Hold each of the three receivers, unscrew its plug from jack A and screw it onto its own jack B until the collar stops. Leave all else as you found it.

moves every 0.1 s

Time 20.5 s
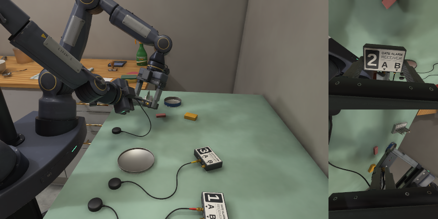C528 R477587436552550570464439570007e401497372 L479591440470587460580500440084e429501475

R499499499471474463500
R498499499472474463500
R498499499474475466500
R498499498483484478500
R498499498494494492500
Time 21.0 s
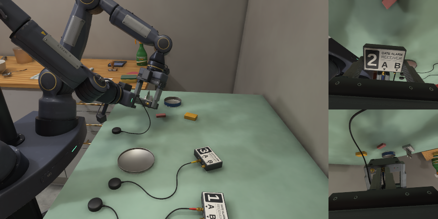C528 R477587436552550569420500560007e396498383 L478591440470586460580500440084e429501475

hold
hold
R498499499500501500510
R498499499500501500507
hold
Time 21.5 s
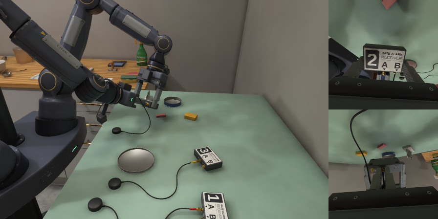C528 R477587436552550569420501560007e396498383 L478591440470586460580500440084e429501475

R499499498501500501500
hold
hold
R498499500507506508500
R498499500518517523500
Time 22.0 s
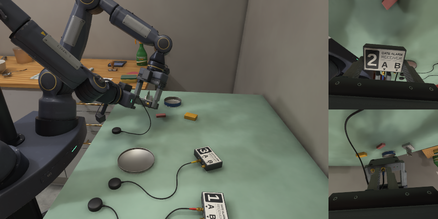C528 R476586436552550570422494562014e397498382 L479592440470587460580500440084e429501475

R499500499525525534500e509498482
R500500499528527537500
R499499500529527537500
R499500499528527536500
R498499499528526536500
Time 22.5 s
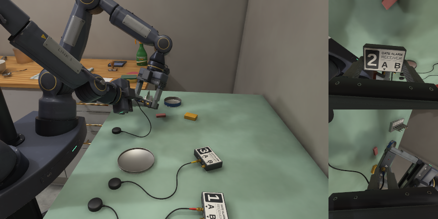C528 R477587436552550569484426565014e402497371 L479592440470587460580500440084e429501475

R498499500529527538500
R499499500529527538500
R499500500529527537500
R499500499529527537500
R499500499529527537500
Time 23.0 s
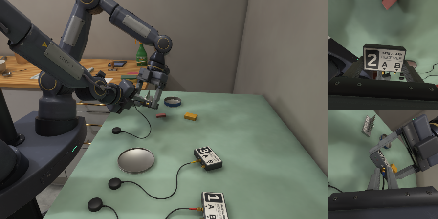C528 R477587436552549569568427501014e409499360 L479592440470587460580500440084e429501475

R499499500529527537500
R498499500529527537500
R499499500528526537500
R499500500529527538500
R499500500529527537500
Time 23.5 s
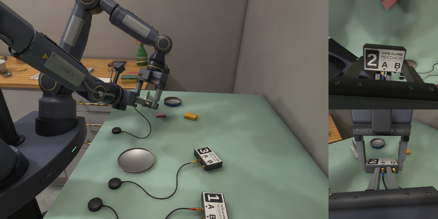C528 R477587436552550569582492443014e414502351 L479592440470587460580500440084e429501475

R498500500528526536500
R499499499529527537500
R499499499529527537500
R499499500529527537500
R499499500528526536500
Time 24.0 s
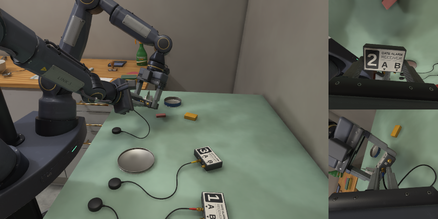C528 R477587436552550569516573434014e419506344 L479592440470587460580500440084e429501475

R499499500529526536500
R499500499529526536500
R499500499529527537500
R498499500528527537500
R499499500522521529500
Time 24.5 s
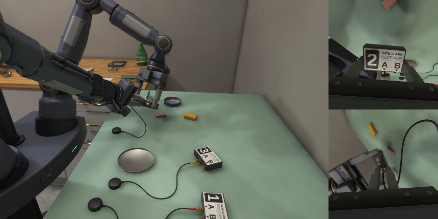C528 R477587436552550569445581482014e424511336 L479592440470587460580500440084e429501475

R499499499511510514500
R499499499503502503500
hold
hold
R499499500500500500485
hold
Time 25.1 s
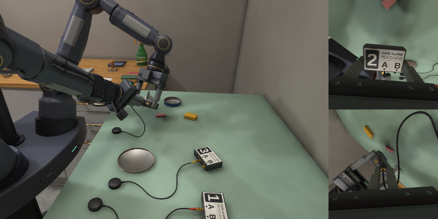C528 R477587436552550569433574496014e425513335 L479592440470587460580500440084e429501475

hold
hold
hold
hold
R499500499488489484500
R499500499476478469500
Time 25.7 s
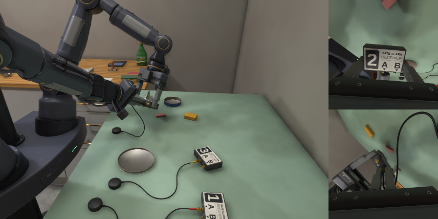C528 R477587436552550569440579487007e425512336 L479592440470587460580500440084e429501475

R498499499471473462500
R498499499471473463500
R499499499471473463500
R499499499472473463500
R499499499472473463500
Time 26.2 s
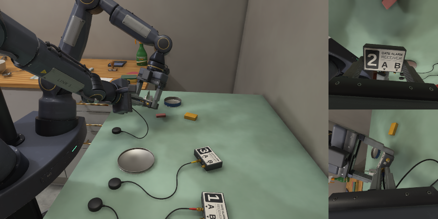C528 R477587436552550569521571433007e420507342 L479592440470587460580500440084e429501475

R498499499471473463500
R498499499472474464500
R498499499471473463500
R499499499472474463500
R499499499472474463500
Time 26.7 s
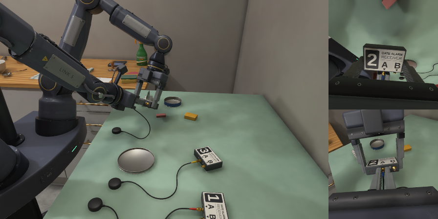C528 R477587436552550569578505438007e415502350 L479591440470587460580500440084e429501475

R498499499472474464500
R498499498472474463500e488492519
R498499498472474463500
R498499499471473463500
R498499499471473463500
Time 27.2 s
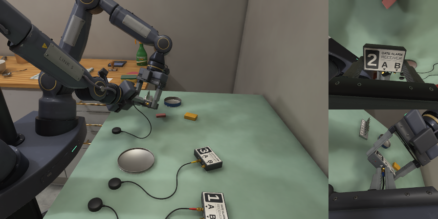C528 R477587436552550570566425504007e409499359 L478591440470587460580500440084e429501475

R499499498472473463500
R498499499472473463500
R498499499472474463500
R498499499471474462500
R498499499472474463500
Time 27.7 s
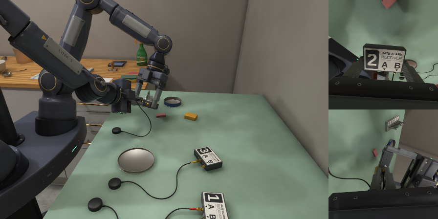C528 R477587436552550569489424563007e403497370 L478591440470587460580500440084e429501475

R498499499472474464500
R499499498471473463500e488502525
R498499499472473463500
R498499499474475465500
R498499499483484478500
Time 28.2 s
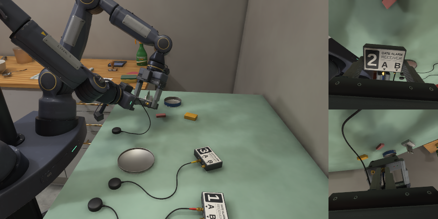C528 R477587436552550569423491564007e396498383 L478591440470587460580500440084e429501475

hold
hold
hold
R499499498501500500510
R499499498501500500507
R498499498501501501500
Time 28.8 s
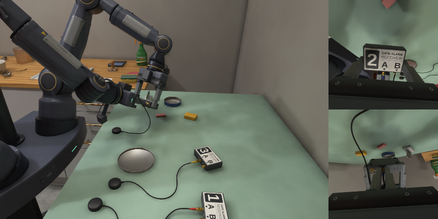C528 R477587436552550570419501559007e396498384 L479591440470586460580500440084e429501475

hold
hold
hold
R500499500507506508500
R500499500518517523500
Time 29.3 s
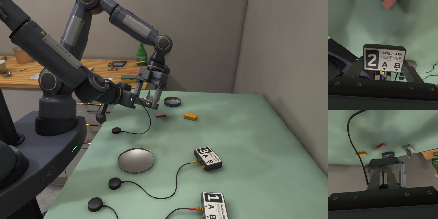C528 R476587436552550569420498561014e396498383 L479592440470587460580500440084e429501475

R499500499526524533500
R499500499528527537500
R498499500529527538500
R499499500529527537500
R499499499529527537500
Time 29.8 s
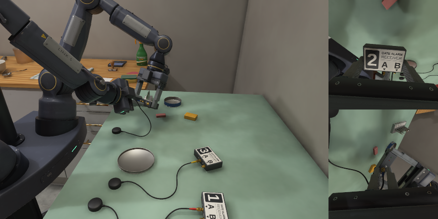C528 R477587436552550570475431568014e402497371 L479592440470587460580500440084e429501475

R499499499529527538500
R499499499528526537500
R499499500529527537500
R498500500529527538500
R498500500529527538500
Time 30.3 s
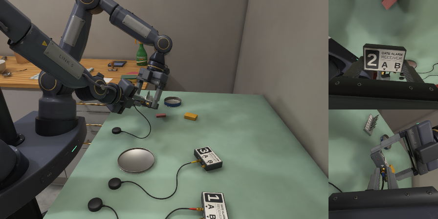C528 R477587436552550570562422509014e409499360 L479592440470587460580500440084e429501475

R499499499529527537500
R499499500528527537500
R499500500528526536500
R499500500528526536500
R499500499529527538500
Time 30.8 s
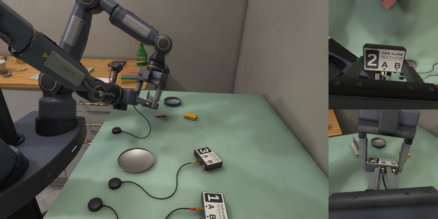C528 R477587436552550569582490444014e414502351 L479592440470587460580500440084e429501475

R499499499529527538500
R499499500529527537500
R498499500529527536500
R499500500529527537500
R499500499528526537500
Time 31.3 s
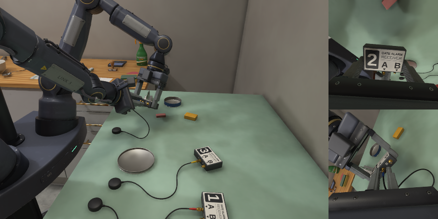C528 R477587436553550569525568431014e419506343 L479592440470587460580500440084e429501475

R499499499529526537500
R499499500529527536500
R499499500529527537500e508509489
R498500500529527537500
R498499499522521529500
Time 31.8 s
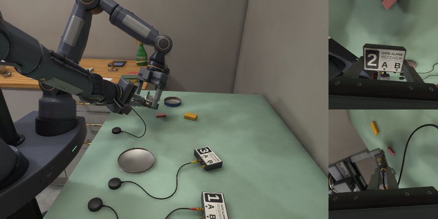C528 R477587436552550569451584476014e424511337 L479592440470587460580500440084e429501475

R499499499510510514500
hold
hold
hold
R499500500500500499485
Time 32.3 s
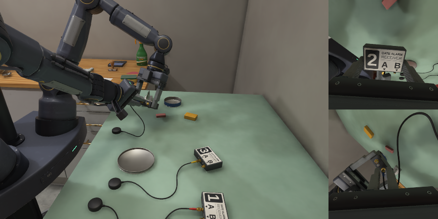C528 R477587436552551569433575495014e424512336 L479592440470587460580500440084e429501475

hold
hold
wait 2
R498499499
hold
hold
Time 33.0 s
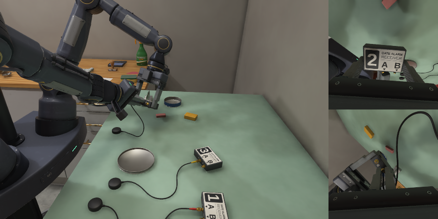C528 R477587436552550569434575496007e425512336 L479592440470587460580500440084e429501475

R499499500489488485500
R499499499477477469500
R498499499471473463500
R498499499471473463500
R498498499471473463500
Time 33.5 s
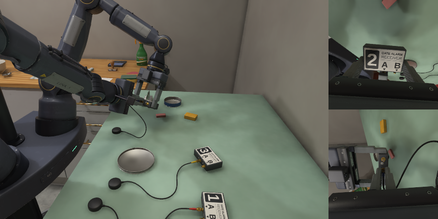C528 R477587436552550569486585449007e421508340 L478591440470587460580500440084e429501475

R499499499471473463500
R498498499471473463500
R498499499472473463500
R498499499472474463500
R498499499472474463500
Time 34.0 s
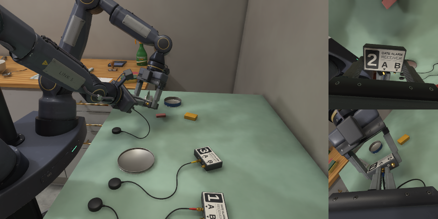C528 R477587436552550569564530430007e416503347 L479592440470587460580500440084e429501475

R498498499472474463500
R498498499472473463500
R498498499471473463500
R498499499472474463500
R498499499472473463500
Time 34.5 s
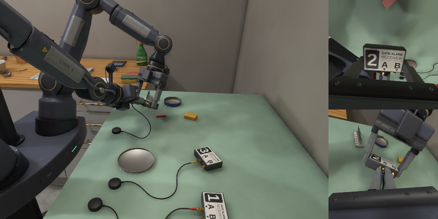C528 R477587436552549569582448476007e411500356 L478591440470586460580500440084e429501475

R498499498471473463500
R498498498471473462500
R498498499472473462500
R498499499472473463500
R498499499472474463500
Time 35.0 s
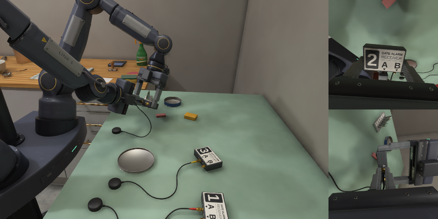C528 R476587436552550570531413539007e405497366 L478591440470586460580500440084e429501475

R498499499472474463500
R498499499472473463500
R498499498471473462500
R498499498472473463500
R498499499472473463500e487503525
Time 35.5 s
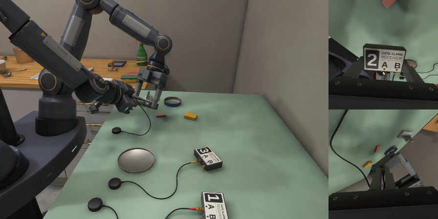C528 R476587436552550569443460571007e399497377 L478591440470586460580500440084e429501475

R498499499474475466500
R498498499483484478500
hold
hold
R498499498501500500500
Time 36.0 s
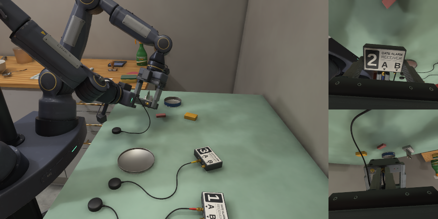C528 R476587436551551569420500560007e395498384 L478591440469586460580500440084e429501475

R498499499
hold
R498499499501501501510
R498499498501501501507
hold
hold
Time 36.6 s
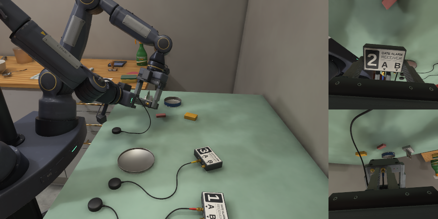C528 R476587436552550569420500559014e395498384 L479592440470587460580500440084e429501475

R499498499503503503500
R500499500512512515500
R499499500523521529500
R499499499528526536500
R499499499529527537500
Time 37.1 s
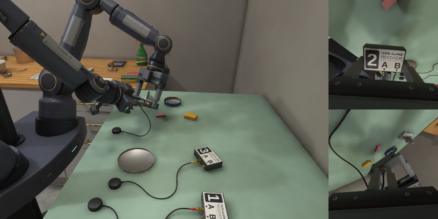C528 R476587436552550569446456572014e399497377 L479592440470587460580500440084e429501475

R499499500529527537500
R499499500529527538500
R499499499529527537500
R499499499529527537500e510501482
R498500500529527538500
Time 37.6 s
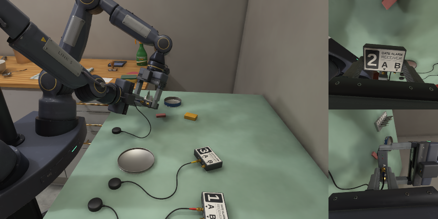C528 R477587436552549570535413535014e405497366 L479591440470587460580500440084e429501475

R499499500528527537500
R499499499528526536500
R499499499529527537500
R499500499528526537500
R499500500529527537500
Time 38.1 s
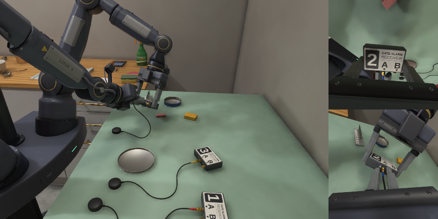C528 R477587436552550569584458467014e411500355 L479592440470587460580500440084e429501475

R499500500528527536500
R498500500529527537500
R499499499529526537500
R499499499528526537500
R499499500528526537500
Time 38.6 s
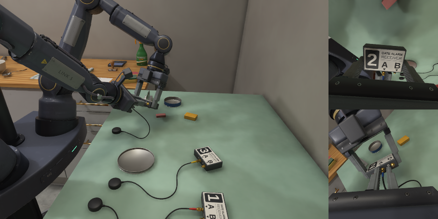C528 R477587436552550569555542428014e416503347 L479592440470587460580500440084e429501475

R498500500529526536500
R499500499529527536500
R499499499528527536500
R499499500528526537500
R499499500528526536500
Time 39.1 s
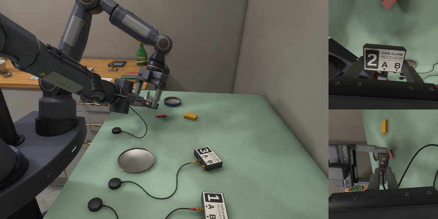C528 R477587436552550569475586456014e421508340 L479592440470587460580500440084e429501475

R499499500529527537500
R498499500527525534500
R499500499517516522500
hold
hold
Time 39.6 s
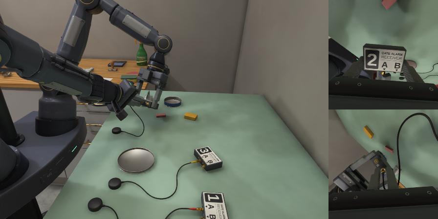C528 R477587436552550569434575495014e424512335 L479592440470587460580500440084e429501475

hold
R499499500500500499485
hold
hold
hold
hold
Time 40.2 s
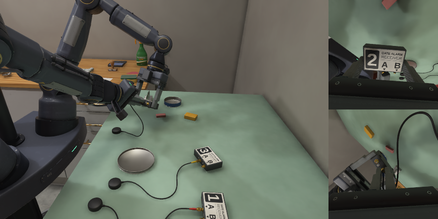C528 R477587436552550569434575495007e425512335 L479592440470587460580500440084e429501475

hold
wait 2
R498499499488489485500
R498499499477478470500
R498499500472473463500
R499499499471473463500
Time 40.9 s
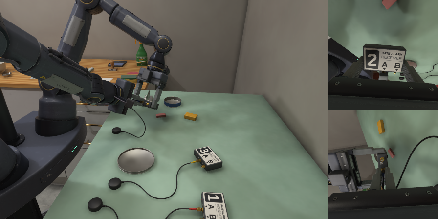C528 R477587436552550569478586455007e422509339 L479592440470587460580500440084e429501475

R499499499471473463500
R498499499471473463500
R498499499472474464500
R498499499471473463500
R498499499471473463500
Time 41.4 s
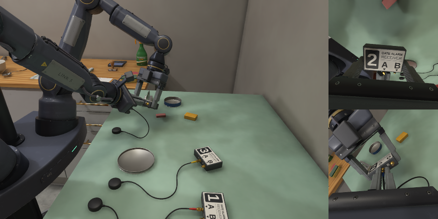C528 R477587436552550569558538428007e417504346 L479592440470587460580500440084e429501475

R498498499471473463500
R498498499472473463500
R498499499472473463500
R498499499472474463500
R498499499472474463500
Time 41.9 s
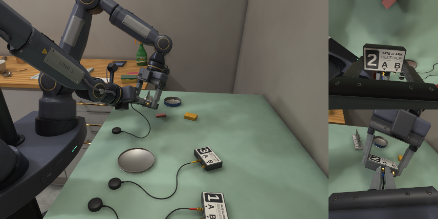C528 R476587436552550569584456469007e412500354 L478592440470587460580500440084e429501475

R498498499472473463500
R498498499471473462500e487494521
R498498499471473463500
R498499499472474463500
R498499498473474463500
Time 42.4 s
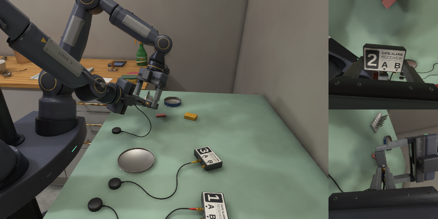C528 R476587436552550570531413538007e406498364 L478591440470586460580500440084e429501475

R498499499472473463500
R498499499471473463500
R498499499472474463500
R498499499472473463500
R498499499472473463500e488501525
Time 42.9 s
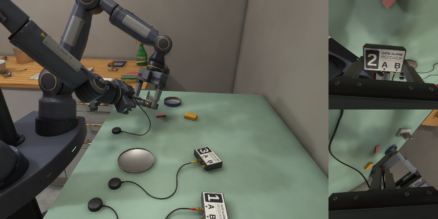C528 R476587436552550570450452572007e400497375 L478591440470586460580500440084e429501475

R498498498472474464500
R498498498473475465500
R498499498484484478500
R499500499495494492500
hold
